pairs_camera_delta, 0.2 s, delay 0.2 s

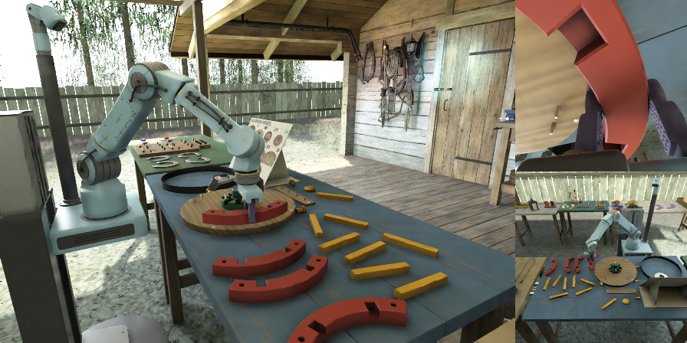R -27 114 874, 2 97 25, 28 24 -93, 37. Base. Camera 413, -3 -97 -25

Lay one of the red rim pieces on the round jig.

position x=+17 y=-29 z=+70 rotation rx=-0.2 ry=-8.1 rz=-2.1 grip=-10
